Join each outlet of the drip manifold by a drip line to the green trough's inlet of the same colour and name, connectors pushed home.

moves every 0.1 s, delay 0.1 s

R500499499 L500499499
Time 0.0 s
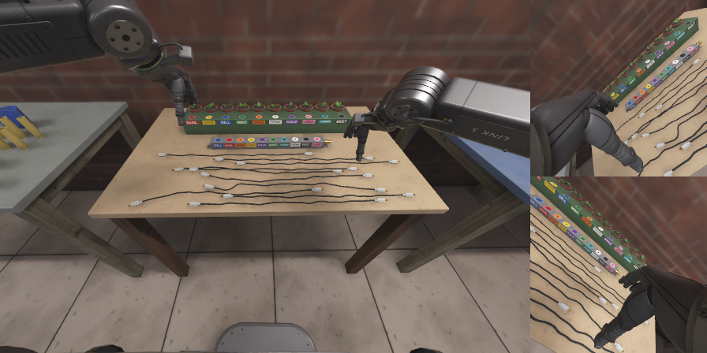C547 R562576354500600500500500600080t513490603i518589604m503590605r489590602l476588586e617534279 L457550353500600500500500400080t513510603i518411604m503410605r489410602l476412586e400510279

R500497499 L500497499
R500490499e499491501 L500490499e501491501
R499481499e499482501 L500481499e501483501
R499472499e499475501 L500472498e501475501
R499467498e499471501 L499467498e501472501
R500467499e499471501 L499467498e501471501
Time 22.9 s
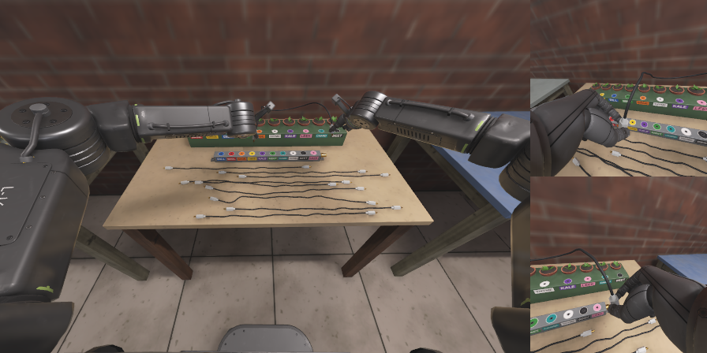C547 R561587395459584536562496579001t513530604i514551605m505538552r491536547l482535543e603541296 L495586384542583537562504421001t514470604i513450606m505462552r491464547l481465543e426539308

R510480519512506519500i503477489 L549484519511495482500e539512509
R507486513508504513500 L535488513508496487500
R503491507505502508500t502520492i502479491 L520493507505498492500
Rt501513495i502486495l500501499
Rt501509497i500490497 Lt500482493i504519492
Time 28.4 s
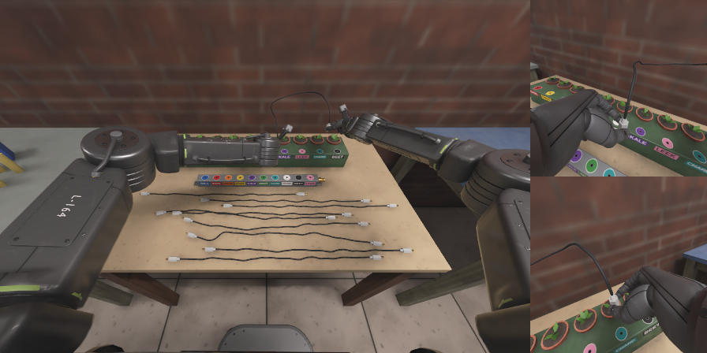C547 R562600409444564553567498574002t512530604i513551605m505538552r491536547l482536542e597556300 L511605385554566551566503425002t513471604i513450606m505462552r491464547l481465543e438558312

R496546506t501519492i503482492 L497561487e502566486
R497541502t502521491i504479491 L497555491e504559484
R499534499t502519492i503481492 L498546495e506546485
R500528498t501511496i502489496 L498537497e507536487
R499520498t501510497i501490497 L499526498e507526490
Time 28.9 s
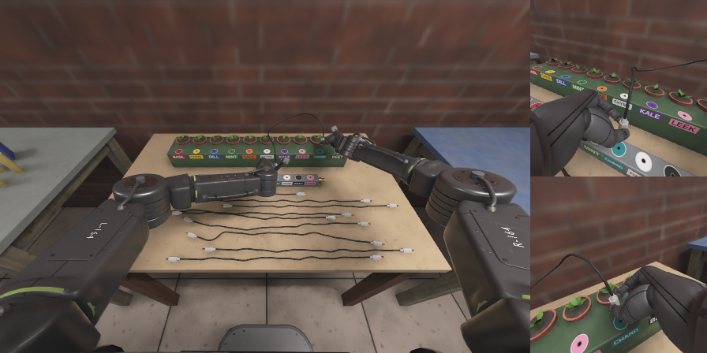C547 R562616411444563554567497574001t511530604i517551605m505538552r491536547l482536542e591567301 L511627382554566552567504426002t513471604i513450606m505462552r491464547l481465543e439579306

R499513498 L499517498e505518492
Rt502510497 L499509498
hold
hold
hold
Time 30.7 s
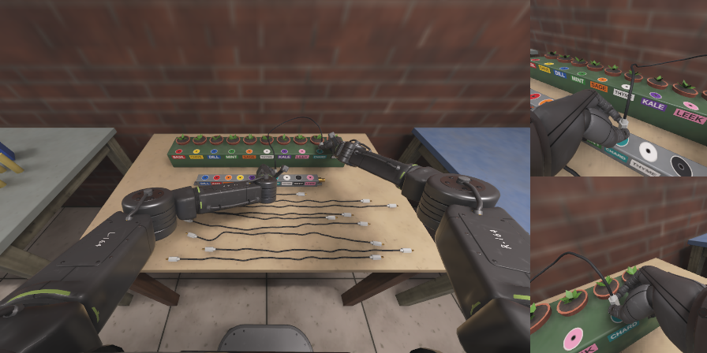C547 R562620411444563554567497574002t512530604i513551605m505538552r491536547l482536542e590570302 L511631382554566552567504426002t513471604i513450606m505462552r491464547l481465543e441584304

R498505498 L499504499
R499504498 L499505499
R500504498 L499504499
L500503499
Rt502512496i502488496
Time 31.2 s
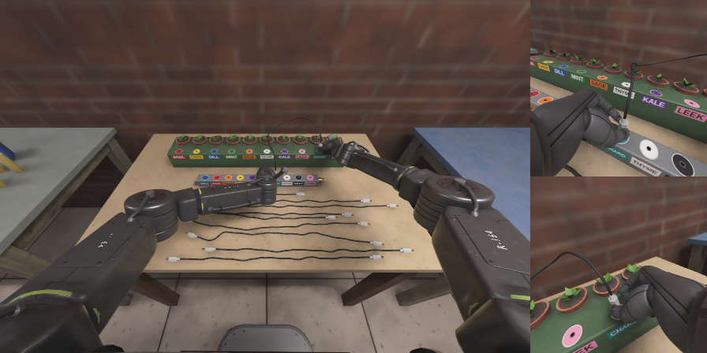C547 R561622411444563554567497574002t513530604i513551605m505538552r491536547l482536542e589571302 L511633382554566552567504426002t513471604i513450606m505462552r491464547l481465543e441585304

Rt502514495i502486495 Lt499487495i502513495
Rt502517494i503483494 Lt500484494i503516494
R499501498t501519492i503481492 Lt500482493i503518493
Rt502521491i504479491 Lt501480492i504521492
Rt502523489i505477489 Lt500478490i504523490
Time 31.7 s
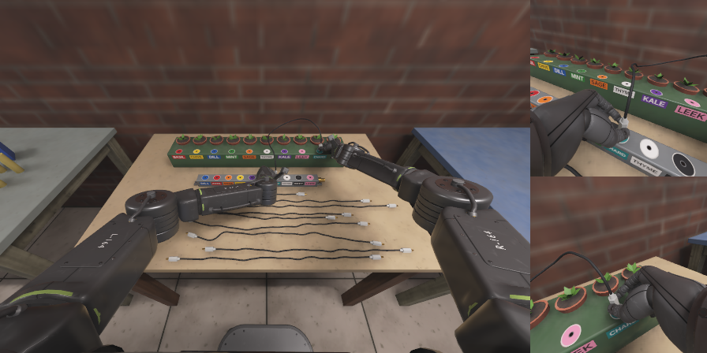C547 R562622412444563554567497574001t514531604i513551605m505538552r491536547l482536542e589572302 L511634382554566553567505426002t514471604i513450606m505462552r491464547l481465543e442585304

Rt502522490 Lt501476489i505525488
hold
Rt501522490
Rt502527486i506473486 Lt502472486i506530484
R500502497t502528485i506472485 L500502498t502471485i506531483
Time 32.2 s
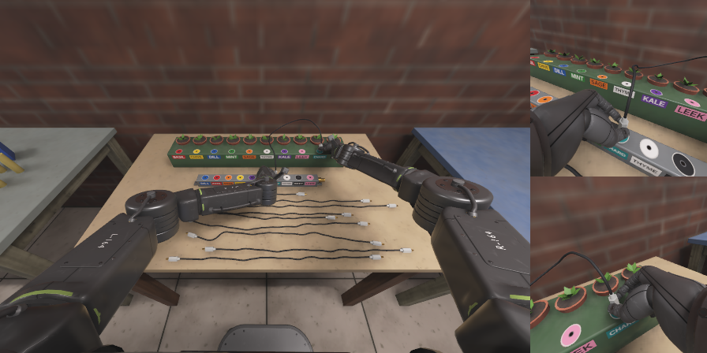C547 R561623411444563554567496574001t514531604i513551605m505538552r491536547l482536542e589572302 L511634382554566553567505426001t513470604i513450606m505462552r491464547l481465543e442585304

R500504497i506471484 L500503498
R500507497 L501506497
R499509498 L501508498e504509496
R499511498 L501510498e505512494
R499513498 L500512499e505513493
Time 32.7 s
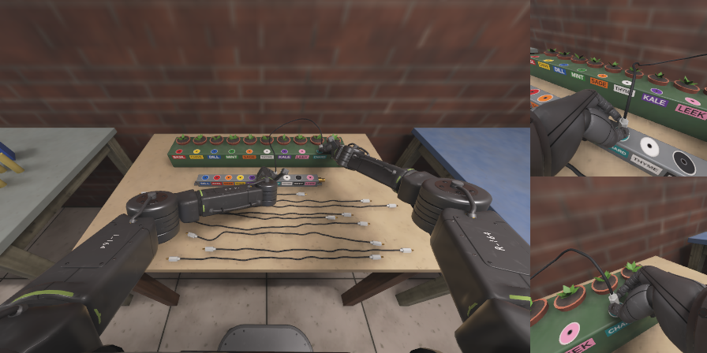C547 R562624411444562554567496574000t514532604i514551605m505538552r491536547l482536542e588573302 L511635382554566553567505426001t513470604i514450606m505462552r491464547l481465543e442587304

R499514499 L500514499
R499513498 L500512499
R499513498
R499510499 L501509499t502472486i506532481
R499506500 L501505499
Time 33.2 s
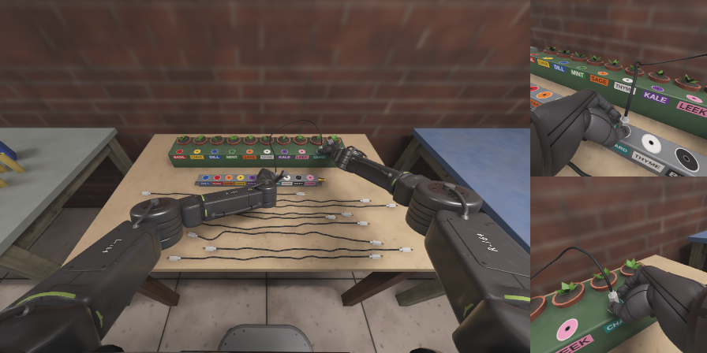C547 R562626412443562555567496574000t516533603i514552605m505538552r491536547l482536542e587575303 L512637383554565553567505426000t515469603i514449606m505462552r491464547l481465543e444590303

R499501500t500526486 L501501499
R499498500 L500497500
R499496499 L500495499
R499496499 L500495499
hold
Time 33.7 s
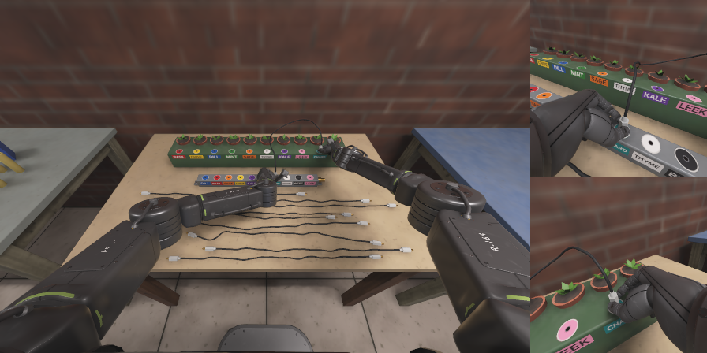C547 R562625411444563554567496574000t515533603i513552605m505538552r491536547l482536542e588573302 L511636382554566552567505426000t514469603i513449606m505462552r491464547l481465543e442589302

Lt503474486i506531483
Lt503479491i505526488
Lt504476489i506529486
R500498498 Lt504473486i506531483
R500499498 Lt504472485i507532482
R500502498 L500499498
R500506498 L500500498
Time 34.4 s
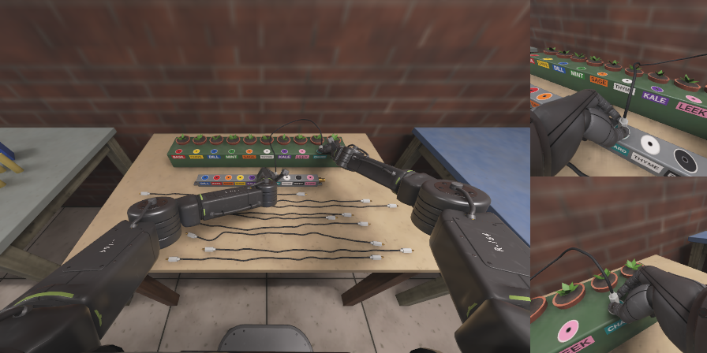C547 R562625411444563554567497574000t514532603i513552605m505538552r491536547l482536542e589573301 L511636381554566552567504426001t513469604i513449606m505462552r491464547l481465543e442589302

R500509498 L500501498
R499511498
L500502499
R499508499
R499504499 L500501499500500500500
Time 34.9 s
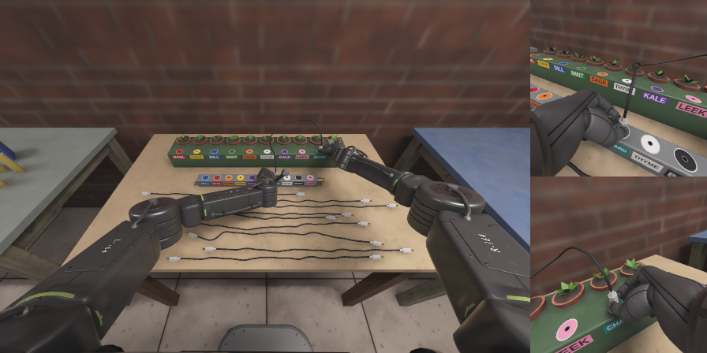C547 R562626411444562554567496574000t517533603i514552605m505538552r491536547l482536542e588575302 L512636382554566553567505426000t514469603i513449606m505462552r491464547l481465543e443589303

R499502499t500517493i503481493 Lt503482492i504521491
R499500499t500503499i500497499 Lt500497499i500504499
R499499499t500499500i499501500 L500500499t500501500i500499500
Rt499499500i498501500 Lt500502500i500499500
Rt499499500i499502500 Lt500502500i500499500
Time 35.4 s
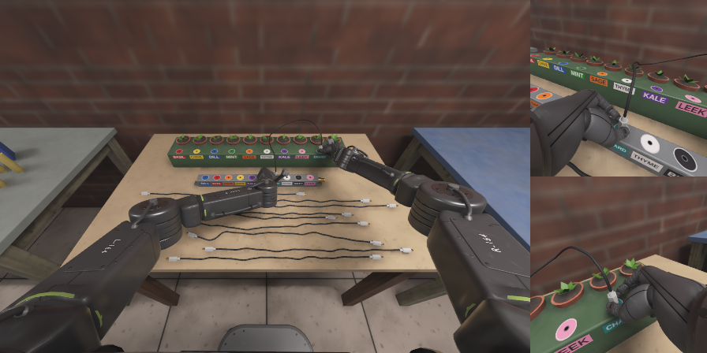C547 R562626411444563554567496574002t518531604i514554606m505538552r491536547l482536542e588574302 L512636382554566553567505426002t514470604i513447606m505462552r491464547l481465543e443589302

R499498499t499498500 Lt500502500i500499500
Rt498493500i499505500m500499503r500499502l500499502 Lt499508500i500494499m500501502r500501502l500501502
R499498498t496491501i499503500m500498506r500499503 Lt499508501i500495499m500501503r500501503
Rm500499507r500498506l501498505 Li500497499m500501507r500502506l501502504
Rm500500505l500499502 Lm500500507r500500504l500500503
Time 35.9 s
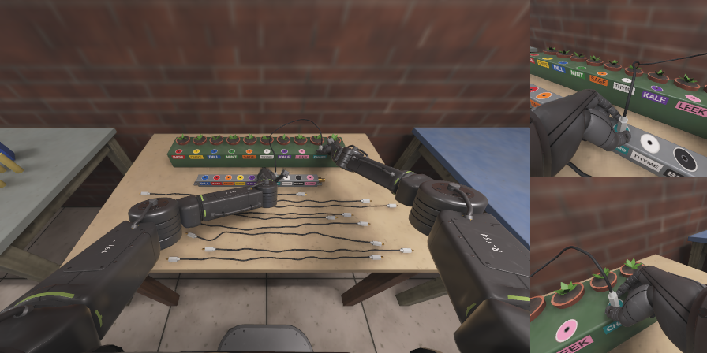C547 R562625411444563554567497574012t514522604i513558606m505536557r491535549l481535544e588574301 L512636381554566553567505426013t513478604i513441606m505463555r491465549l481466545e442589302

R500498497t499499500m500500502r500500503l501499504 L498498498r500500502l500500503
R502496496m500500502r500500502l500499504 L496496497i500501500m500499503r500500502
R505491493500499499500m500500502r500500502 L493491493m500500502
R509484488500498499500 L489484488500502500500l501500501e480492502
R513474485499495497500m500501502r500500501e526473493 L485474483498505502500r500500502e470485503
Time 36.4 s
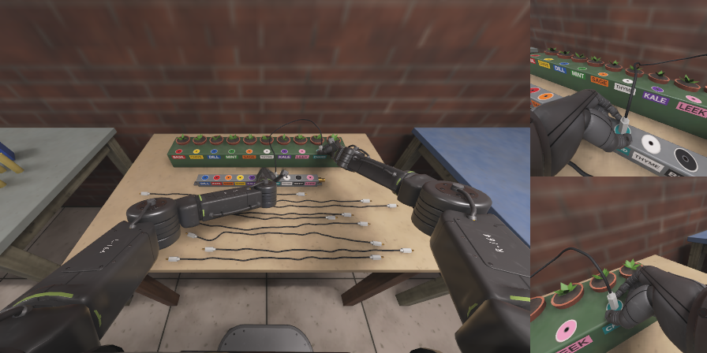C547 R563624410444563554567496574013t513521604i513558606m505536561r491534554l482533550e591572300 L511635380554566553567505426014t513479604i513442605m505463562r491466554l481466548e439589302

R515461483497490495500e528453495 L483462478497510504500e461476504
R515454483495487493500r500500501e521436499 L483455477495513506500l500501501e458470504
R512457485494486493500e510432502 L485457479495514507500e464469504
R510463488494487493500e497434506 L488462482495514507500e471471503
R511466492494489493500e495448504 L491467485495513506500e477473503
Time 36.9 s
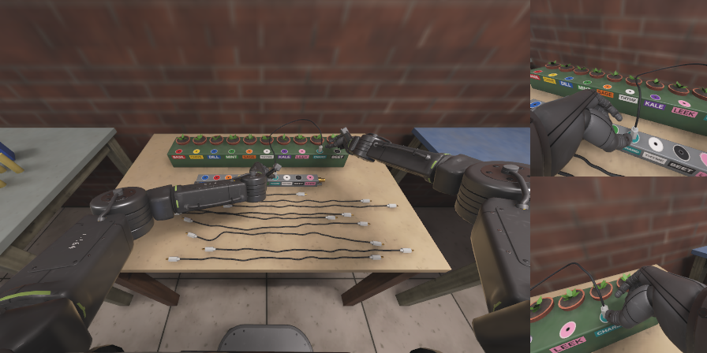C547 R567611405442568544557495582014t513521604i513558606m505537562r491534555l482533550e599556299 L505622373556571543558505418014t513479604i513442605m505464562r491466555l482467550e427581303

R510466495495490493500e500469499 L493469487495513505500l501500500e480473502
R508463493495488491500 L491467487494514507500
R507457487493483488500 L485461484493517511500
R507455479491479483500 L475460482492519517500
R509462470491480478500 L464467484491518522500
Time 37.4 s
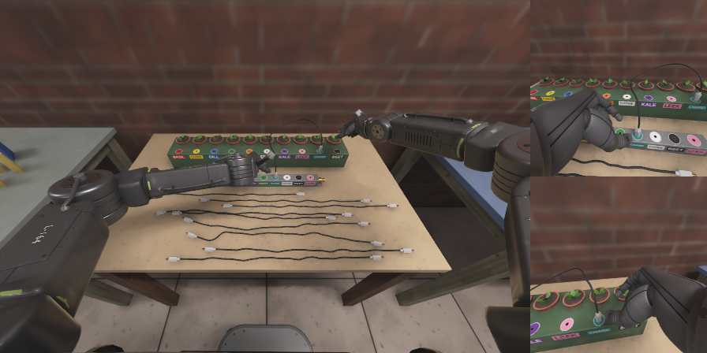C547 R572598402445578529543496590014t513521604i513558606m505537563r491534556l482533550e601543297 L502609367555579527541503409014t513479604i513442605m505464562r491466555l482467550e418569303

R510475462492483474500 L453479488492515527500e476460493
R511490456492487470500 L445492492493511530500e479464492
R512501452493490467500e516479479 L440500494494509533500
R513507450494492465500e517488479 L438504496494508534500
R514511451495492465500e518499480 L437506496494508535500e489473493
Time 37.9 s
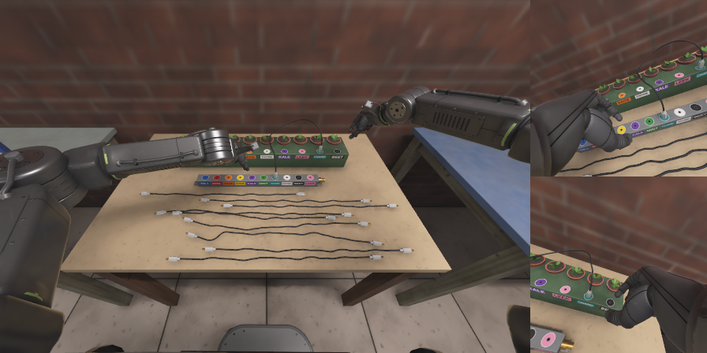C547 R578590386475597508519496598014t513521604i513558606m505537563r491534556l482533550e609533288 L481602362523597509520504402014t513479604i513442605m505464562r491466555l482467550e407551300

R515515454495492465500e515504484 L437507497495508535500e493466494
R515520457495492465500e512510489 L437508497495507535500e498460495
R517527462495493464500e507511495 L436508497495507535500e499465495
R517531466495493465500e504513499 L437508497495506534500e498476495
R517532471496493468500e502517502 L441508497496506531500e498486496
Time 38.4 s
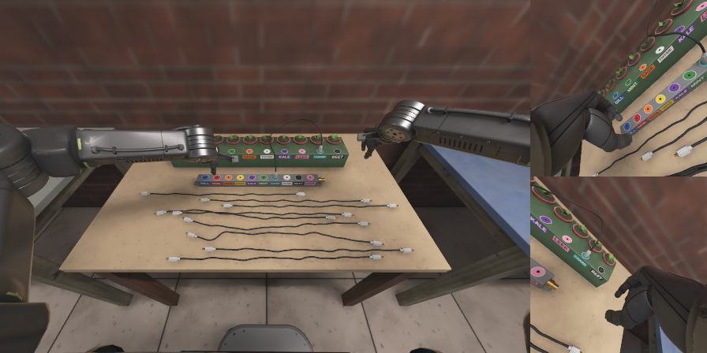C547 R585596370517598502508496600014t513521604i513558606m505537563r491534556l482533550e614535283 L457605361482598502508504400014t513479604i513442605m505464562r491466555l482467550e405541298

R514529476496494473500e500516504 L450507497496505527500
R510522482497496480500 L462505497497504521500
R507515487498497486500 L475503498498503514500
hold
hold
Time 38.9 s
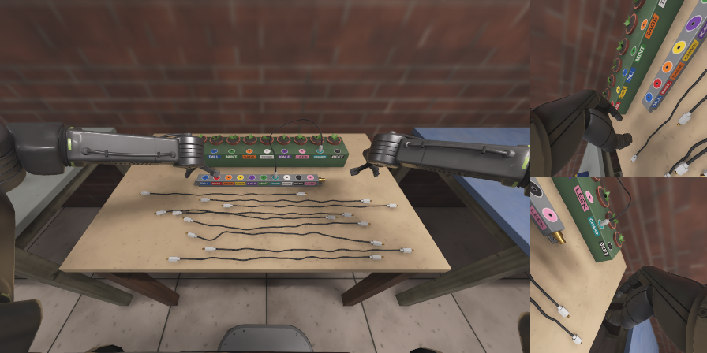C547 R591607361550587500500500600014t513521604i513558606m505537563r491534556l482533550e615540283 L438607360449586500500500400014t513479604i513442605m505464562r491466555l482467550e403537296

hold
hold
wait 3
R501500500 L500500499
hold
hold
